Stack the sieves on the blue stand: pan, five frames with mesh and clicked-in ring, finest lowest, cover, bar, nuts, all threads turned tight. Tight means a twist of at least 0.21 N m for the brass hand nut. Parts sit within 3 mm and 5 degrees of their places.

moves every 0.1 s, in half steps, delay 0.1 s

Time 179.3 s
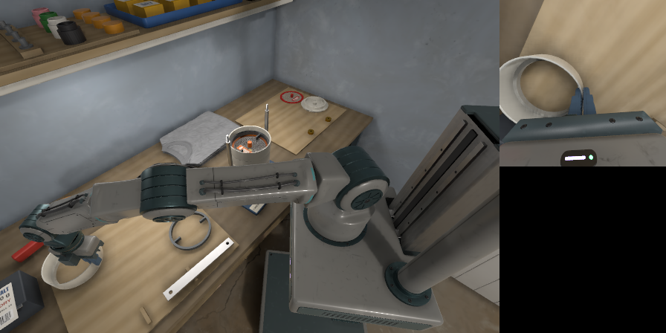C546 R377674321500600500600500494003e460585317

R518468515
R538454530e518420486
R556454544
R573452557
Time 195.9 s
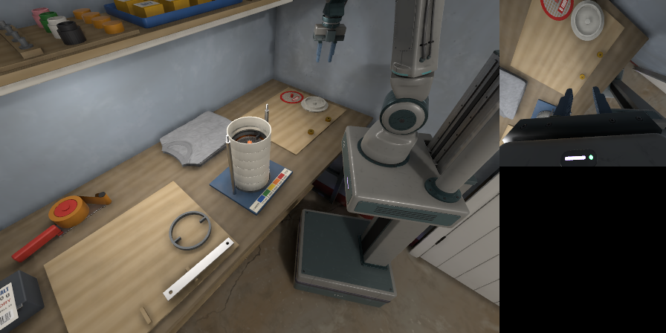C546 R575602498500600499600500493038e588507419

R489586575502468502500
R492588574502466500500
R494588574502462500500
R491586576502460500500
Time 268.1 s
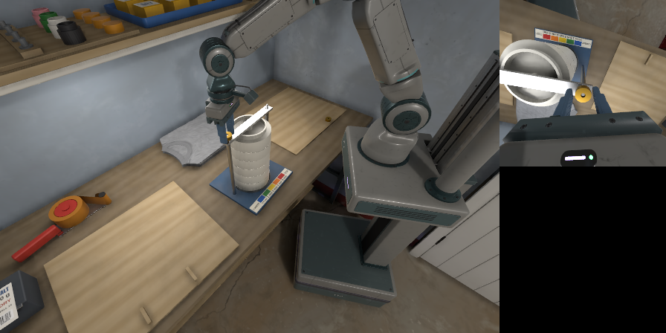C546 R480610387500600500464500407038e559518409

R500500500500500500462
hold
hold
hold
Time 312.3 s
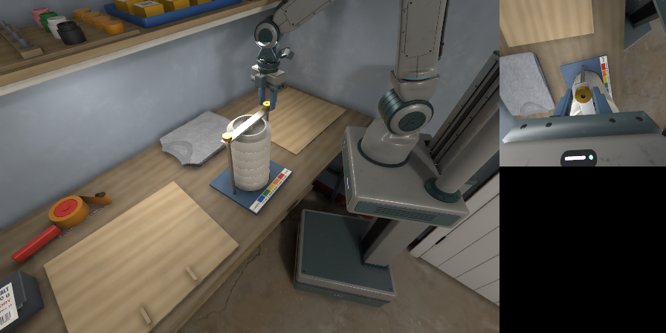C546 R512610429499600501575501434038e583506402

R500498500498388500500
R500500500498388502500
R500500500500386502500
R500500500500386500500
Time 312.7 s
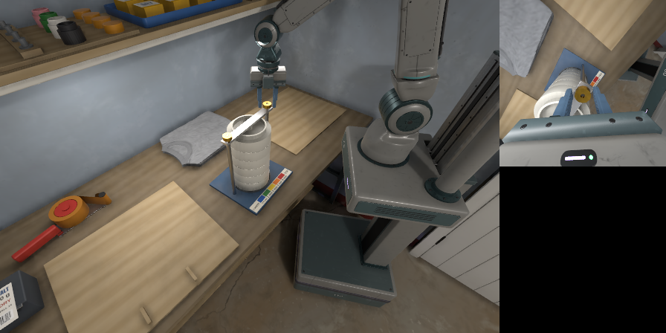C546 R512610429499600499600501506038e584505403

R500500500500388500500
R500500500498388500500
R500500500498388500500
R500500500500388502500
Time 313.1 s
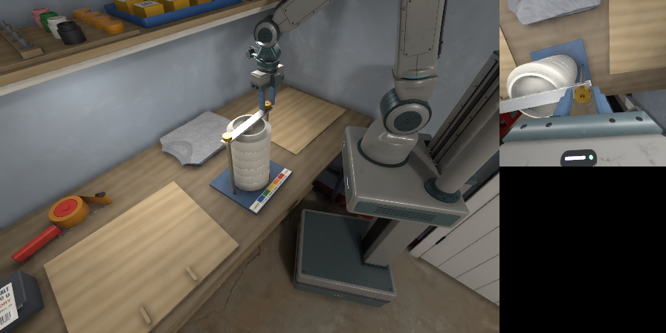C546 R512610429500600499566501575038e584506405

R500500500500388502500
R502500500500388500500
R502500500500388500500
R500500500498388500500
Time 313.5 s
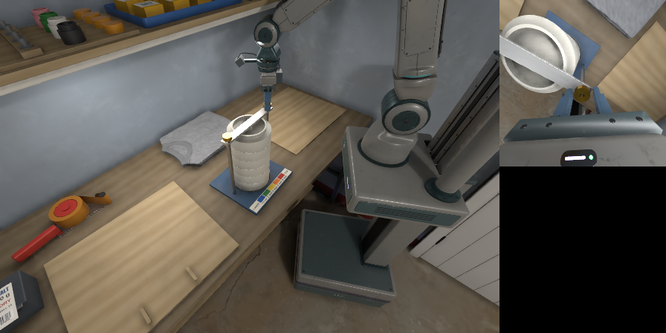C546 R512610429500600500493500600038e584506406

R500498500498388500500
R500498500500388500500
R500500500500388502500
R500500500500388502500
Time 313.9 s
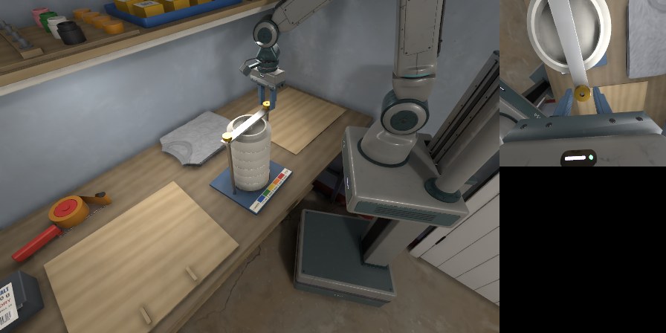C546 R512609429501600500425501566038e585506408

R502500500500388500500
R500500500500388500500
R500500500498388500500
R500500500498388500500
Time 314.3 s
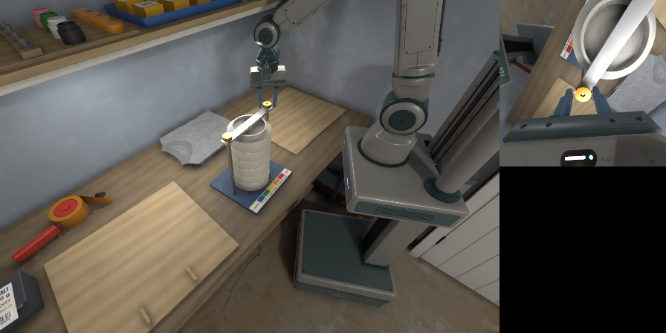C546 R512610429501600501400501494038e585506409

R500500502498388502500
R500500500500400502500
R500500500500440500500
R500500500500478500500
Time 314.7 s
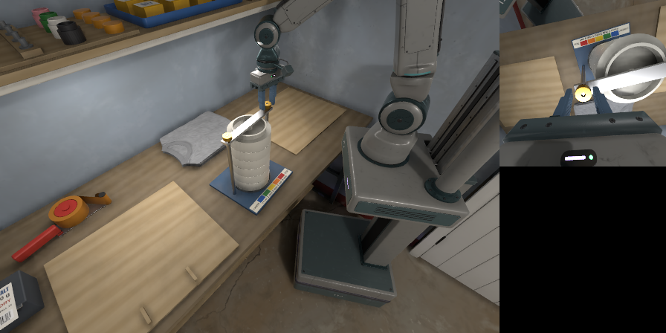C546 R512610429500600501429501429038e586506411

hold
R500498500500500500462
hold
R500500500
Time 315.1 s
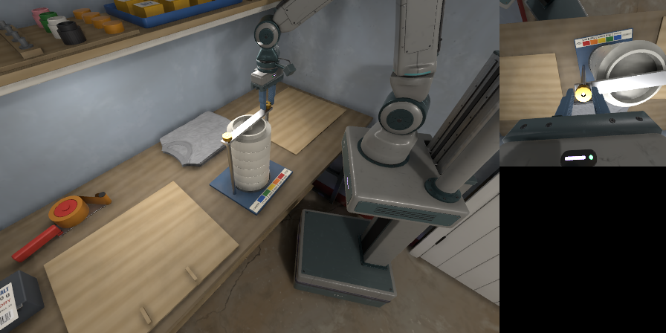C546 R512609429500600501432501426027e586506411

hold
R502500502500514500500
R502500502500552500500
R502500500502590500500
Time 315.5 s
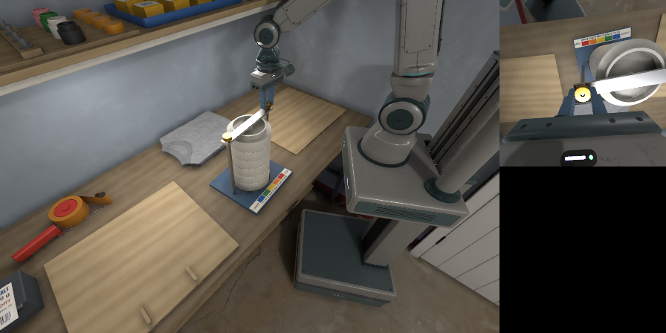C546 R512610429500600501428501431027e586506411

R502500500502610498500
R502500500500614498500
R502500500500612498500
R502500500502612498500
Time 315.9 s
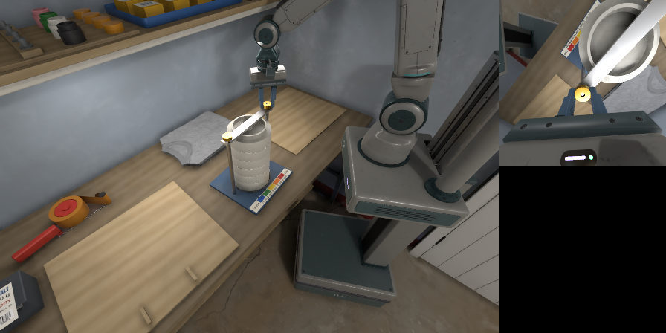C546 R512610429500600500400500499027e585506410

R502500500500612498500
R500500500500612498500
R500500500500612498500
R500500500500612498500
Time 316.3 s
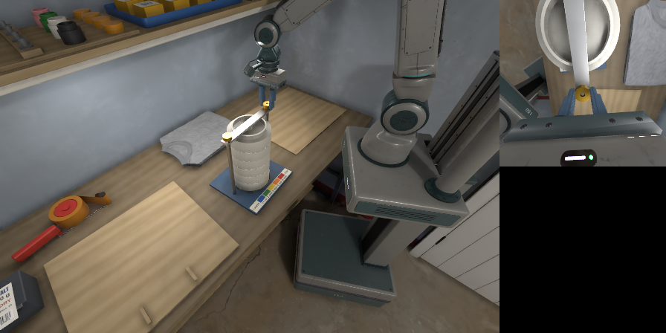C546 R512610429500600500428500570027e585506408

R500500500501612496500
R500500502501612496500
R500500502500614498500
R500500502500614498500
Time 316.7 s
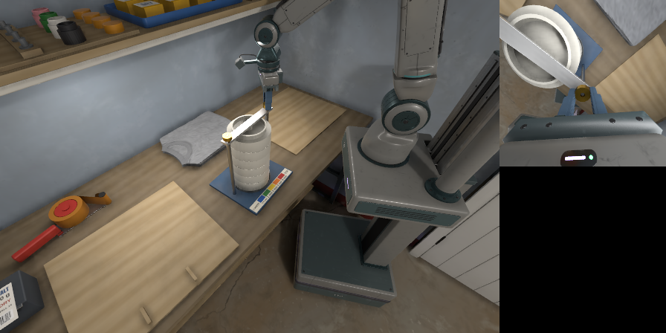C546 R513610429500600500498500600027e585506406

R500500502500612498500
R500500502500612498500
R500500502500612500500
R500500502500612500500
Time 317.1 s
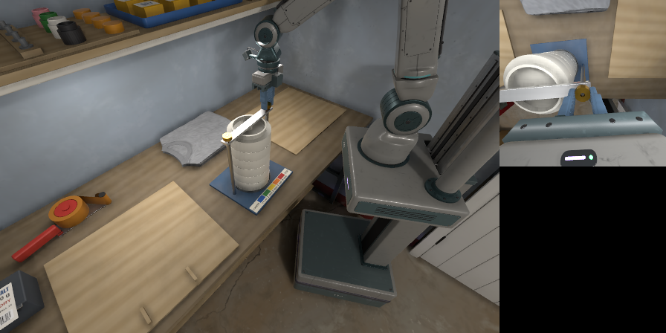C546 R512610429500600499570501572027e584505405

R500500502500612498500
R500500502500614498500
R500500502500614498500
R499500504502612498500
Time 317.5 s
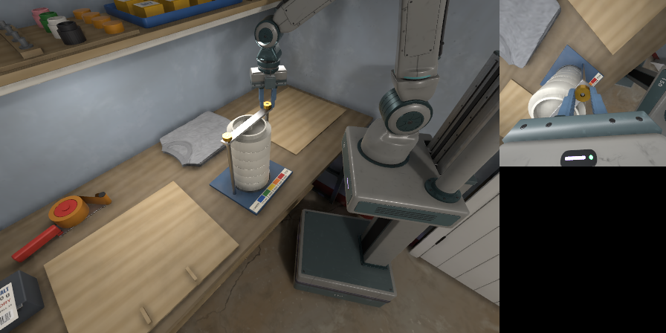C546 R512610429499600499600501501027e584505403

R499500504500612498500
R501500504500612498500
R501500504500612498500
R502500502501612496500
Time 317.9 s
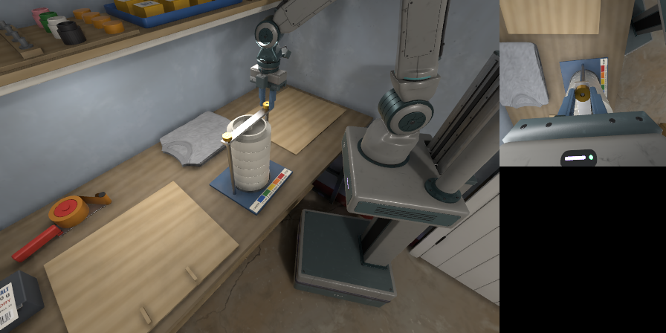C546 R512610429498600500572501430027e584505402

R502500502501614496500
R502500502500600498500
R502500502500560498500
R502500502500522498500
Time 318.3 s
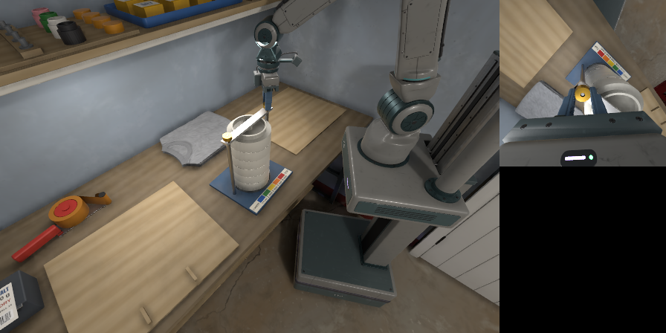C546 R512610429499600501508501400027e583506400

hold
hold
R502500502500500498511
hold
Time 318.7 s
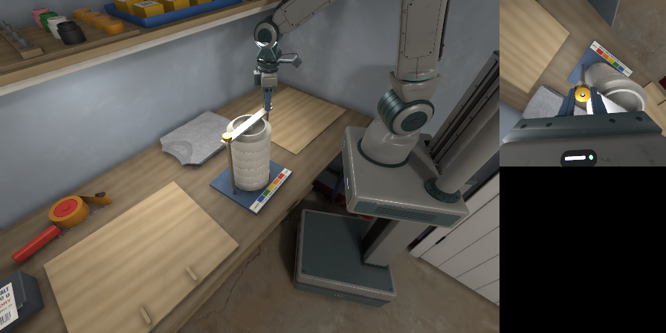C546 R512610429499600501504501400029e583506400

hold
R500500500500498500500
R500500500500486500500
R500500500500448500500
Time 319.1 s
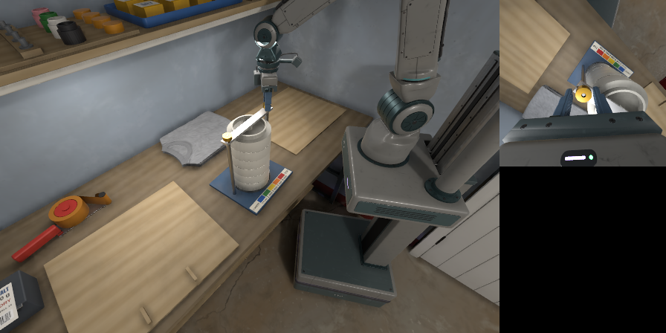C546 R512610429500600501504501400038e583506400

R500500500500410500500
R500500500500390502500
R500498500498388502500
R500498500498388500500
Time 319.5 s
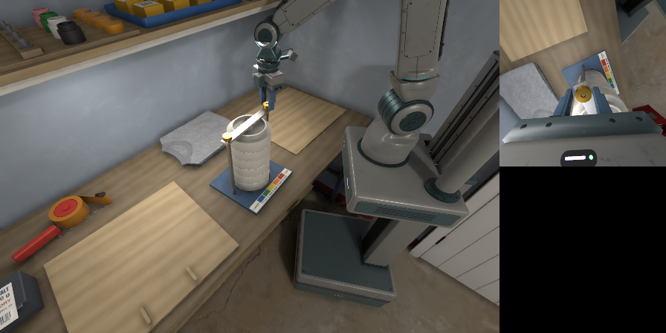C546 R512610429499600501561501421038e583506401

R500500500500388500500
R500502500500386500500
R500500498500388500500
R500498500498388500500
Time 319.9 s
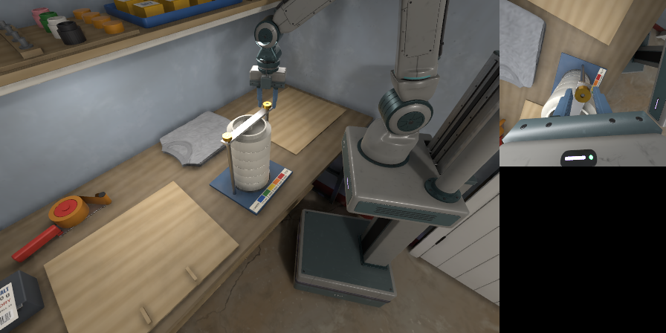C546 R512610429499600500599501487038e584505403

R500500500498388502500
R500500500498388502500
R500500500500388500500
R500500500500388500500
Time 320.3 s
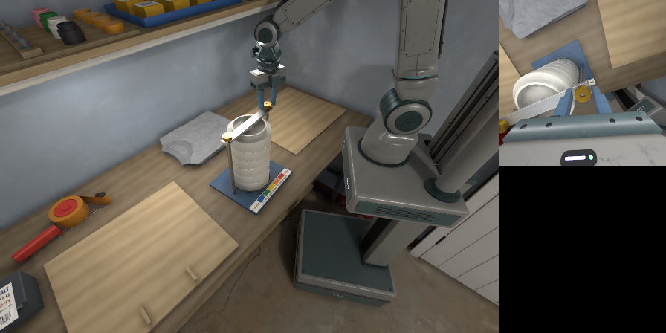C546 R512610429499600499579501561038e584505404

R500500500500388500500
R502500500498388500500
R502500500498388500500
R500500500500388502500
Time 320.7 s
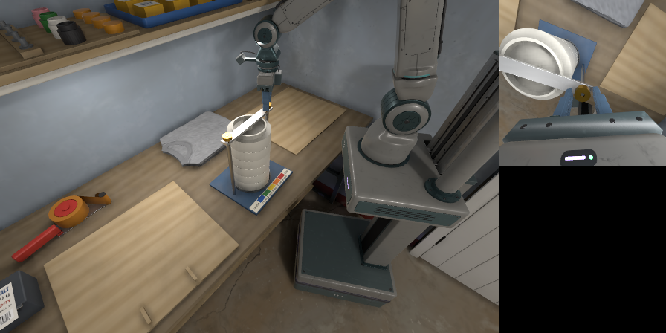C546 R512610429501600499513501599038e584506406

R500500500500386502500
R500498500500386500500
R500500500500388500500
R500500500498388500500
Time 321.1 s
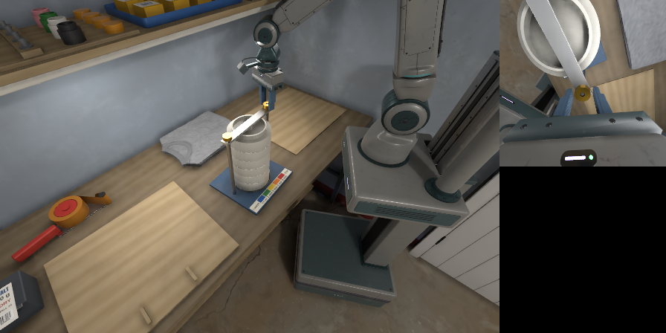C546 R512609429501600500439501579038e584506407

R502500500498388500500
R500498500500388502500
R500500500500388502500
R500500500500388500500
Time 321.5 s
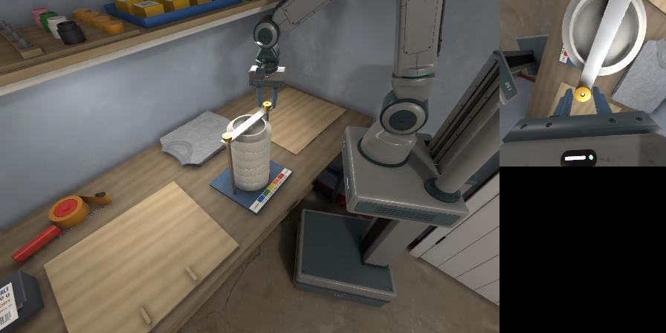C546 R512609429501600500401501513038e585506409

R500500502498388500500
R500500502498388500500
R500500500500400502500
R500500498500440502500
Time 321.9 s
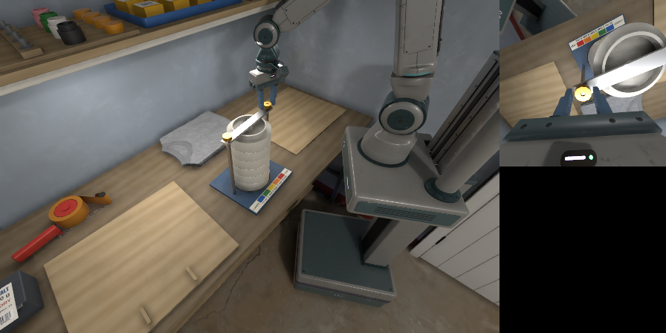C546 R512610429501600501421501439038e585506410

R500498500500478500500
hold
R500500500500500500462
hold
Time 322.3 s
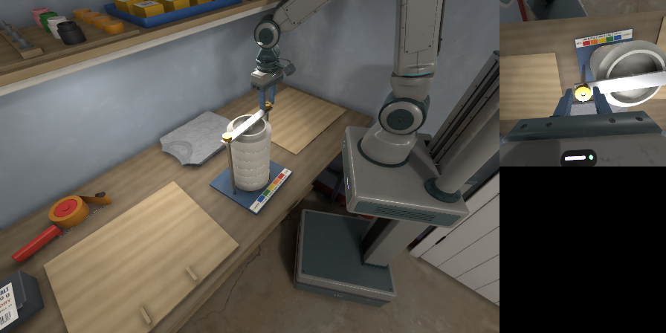C546 R512609429501600501432501426038e586506411

hold
hold
R502500500500514500500
R502500500500554500500
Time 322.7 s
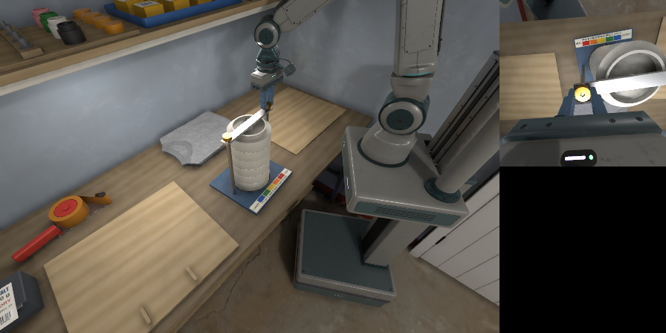C546 R512609429500600501432501427027e586506411

R502500500500590500500
R502500500500610498500
R502500500500612498500
R502500500500612498500
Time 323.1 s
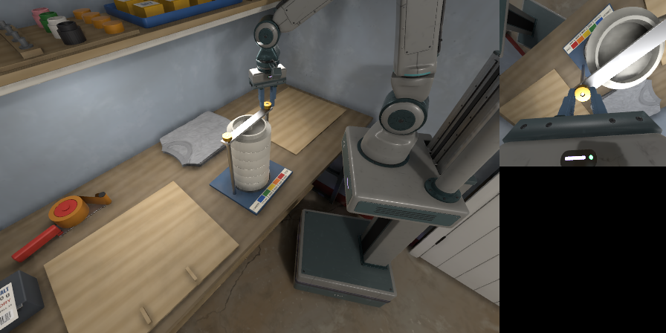C546 R512610429500600500402500479027e585506410

R502500500500612498500
R500500500500612498500
R500500500500612498500
R500500500501612496500
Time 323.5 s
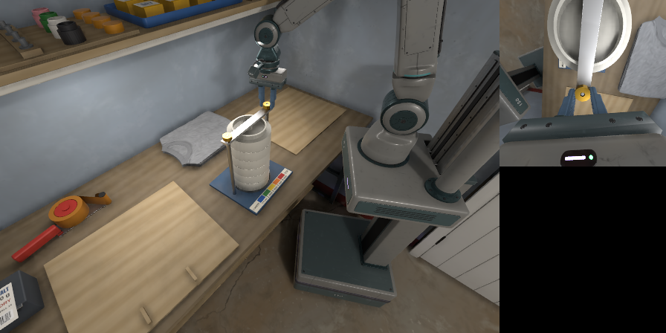C546 R512610429500600500416500554027e585506408

R500500500501612496500
R500500500500614498500
R500500500500614498500
R500500500500612498500
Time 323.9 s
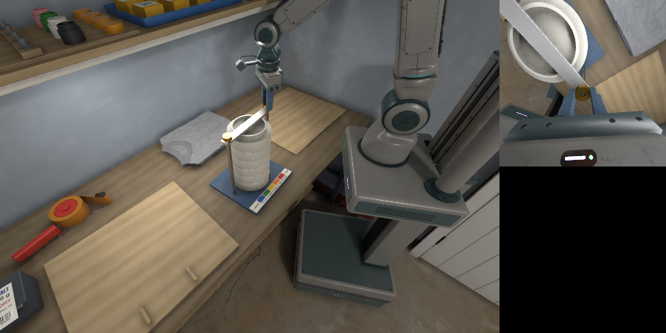C546 R512610429500600499479500598027e585506407

R500500500500612498500
R500500500500612498500
R500500502500612498500
R500500502500612498500
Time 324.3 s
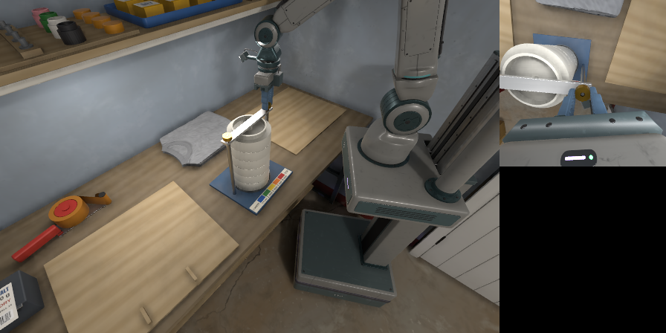C546 R512610429500600499554501584027e584505405

R500500502500612498500
R500500502500612498500
R500500502500614498500
R500500502502614498500
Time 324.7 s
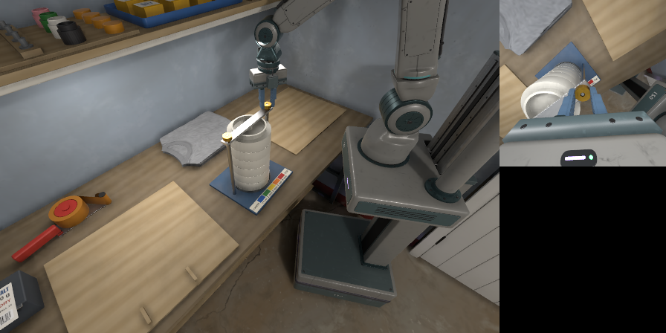C546 R512610429499600499598501521027e584505404

R500500502502612498500
R500500502500612498500
R500500502500612498500
R500500502500612498500
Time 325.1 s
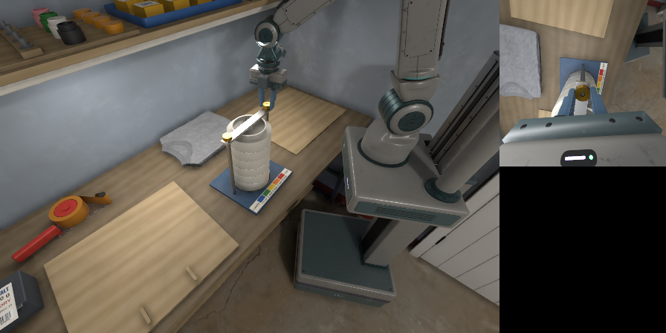C546 R512610429498600500584501445027e584505402

R502500502500612498500
R502500502501612496500
R502500502501600496500
R502500502500562498500
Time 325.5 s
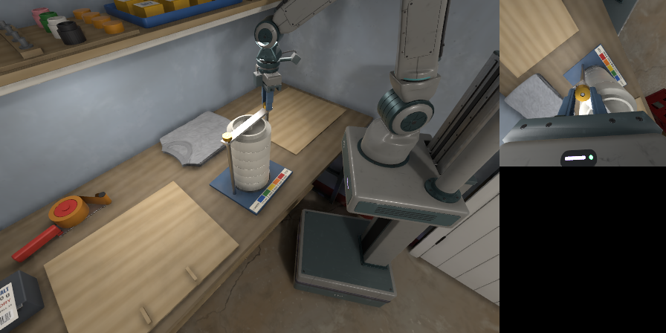C546 R512610429499600501522501402027e583506400

hold
hold
R502500502500498498511
hold
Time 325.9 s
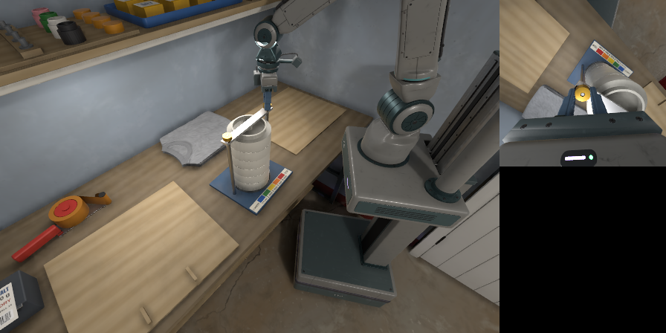C546 R512610429499600501503501400027e583506400

hold
R500500500500500500500
R500500498500498500500
R500500498500468500500
R500500500500426502500
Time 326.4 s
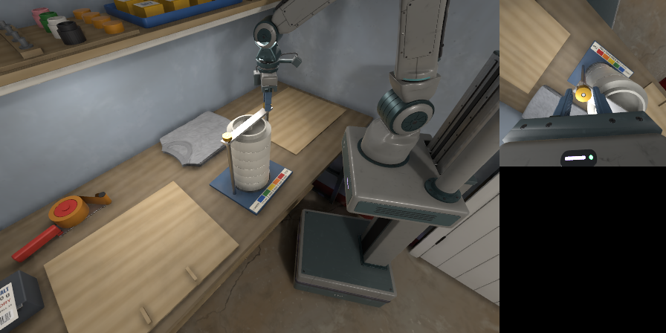C546 R512610429500600501504501400038e582506400

R500500500500398502500
R500500500498390500500
R500500500498388500500
R498500500500388500500
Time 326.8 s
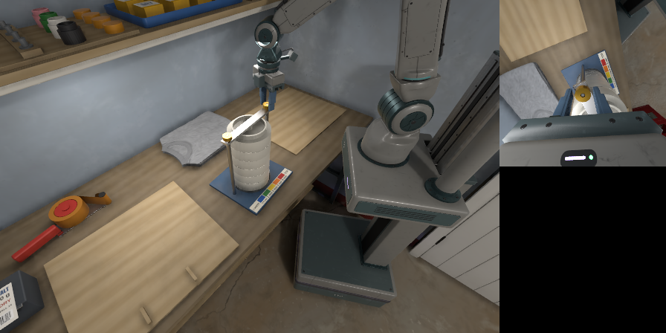C546 R513610429499600501561501421038e583506401

R500498500500388502500
R500498500498388502500
R500500500498386500500
R500500500500386500500
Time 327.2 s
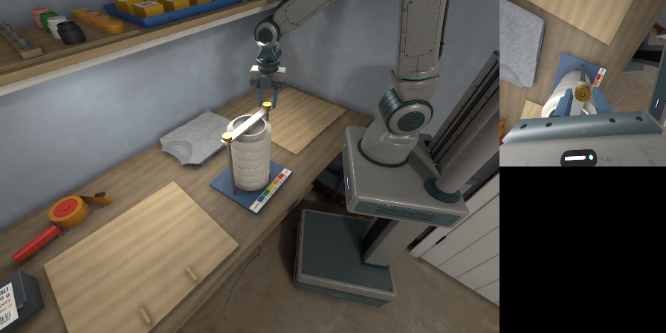C546 R512610429499600500599501487038e584505403

R500500498500388500500
R502500500500388502500
R500500500498388500500
R500500500498388500500
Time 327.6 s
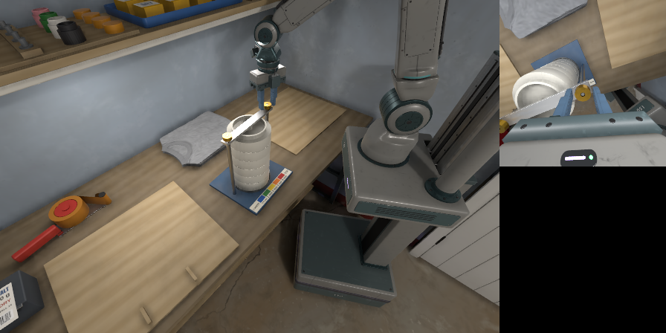C546 R512610429499600500579501561038e584505404

R500500500500388500500
R502500500500388502500
R502498500500388502500
R500500502498388500500
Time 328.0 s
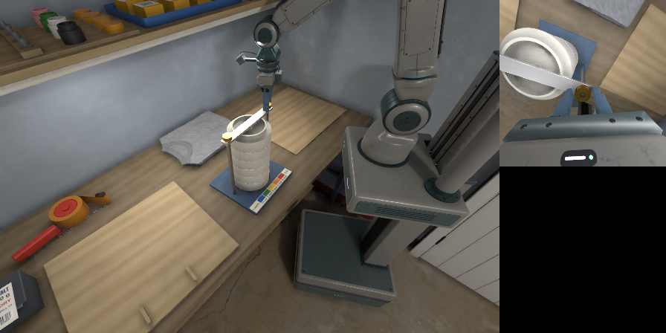C546 R512610429500600499513501599038e584506406

R500500500500388500500
R500500500500388500500
R500498500500388500500
R500500500498388500500
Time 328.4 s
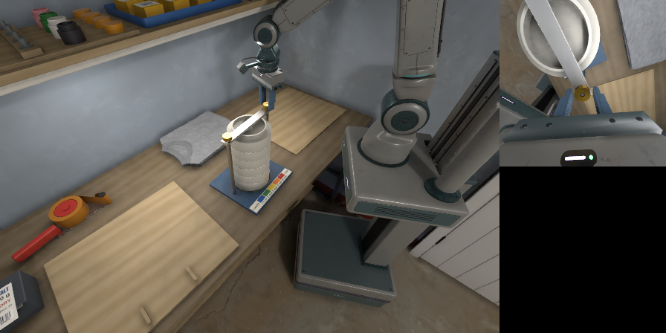C546 R512610429501600500439501579038e585506407

R500500500498388500500
R500500500500388502500
R500500500500388502500
R500500500500388502500
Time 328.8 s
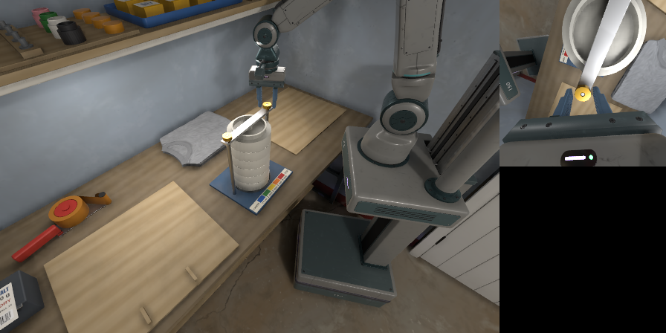C546 R512609429501600500401501513038e585506409

R500500502498388500500
R500500500498388500500
R500500500500418500500
R500500500500460500500
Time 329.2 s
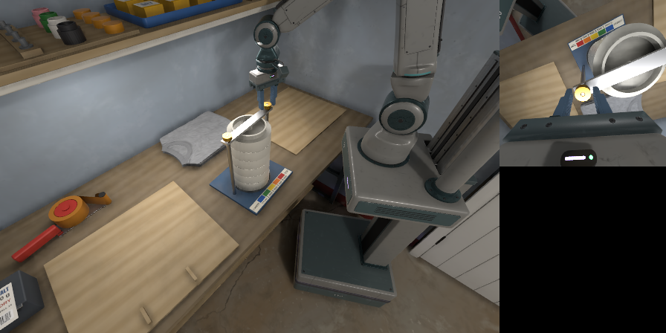C546 R512610429501600500421501439038e585506410

hold
R500500500500500500462
hold
hold
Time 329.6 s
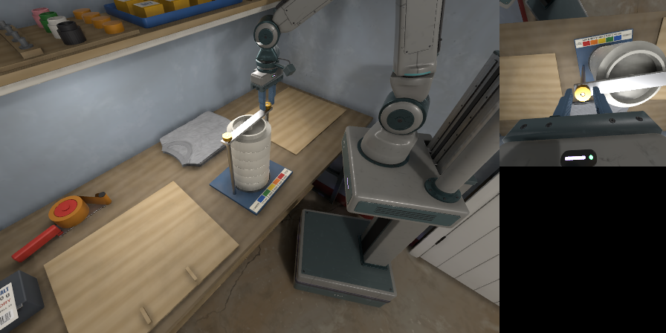C546 R512610429501600501433501426028e586506411

hold
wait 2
R502500500500546500500
R502500500500592500500
R502500500502616500500
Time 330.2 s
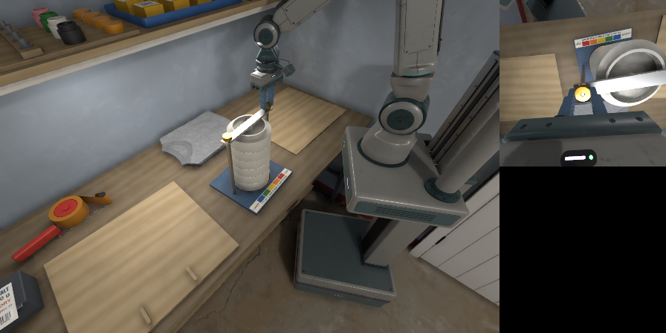C546 R512610429501600501425501433027e585506411

R502500500502616500500
R500500500502616498500
R500500500500618498500
R500500500500618498500
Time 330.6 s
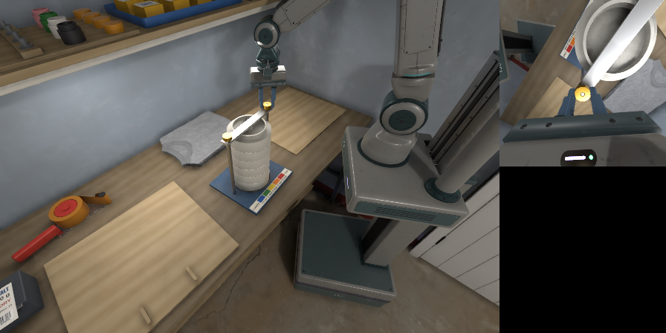C546 R512610429500600500400500508027e585506409

R500500500500618498500
R500500500500616498500
R500500500501616496500
R500500500501618496500
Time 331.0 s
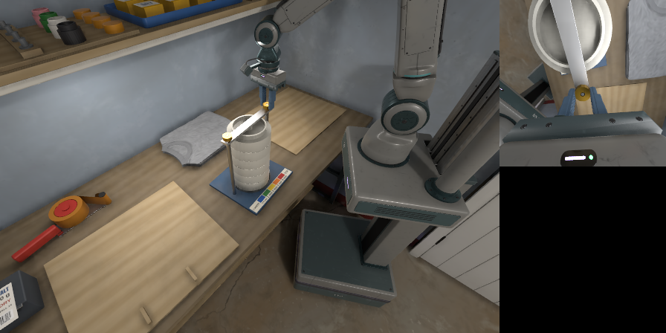C546 R512610429500600499438500578027e585506407

R500500500500618498500
R500500500500618498500
R498500500500618498500
R498500500500618498500
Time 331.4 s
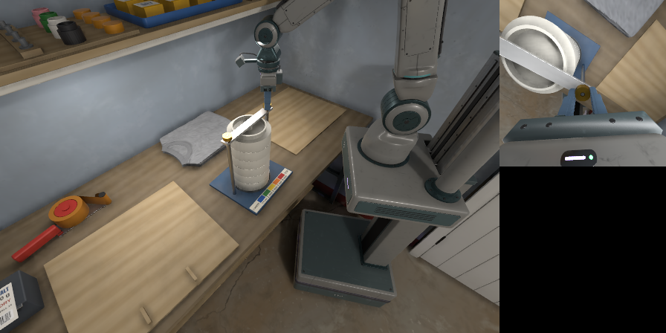C546 R512610429500600499515501599027e584506406

R498500500500616500500
R498500502500616500500
R500500502500618498500
R500500502500618498500
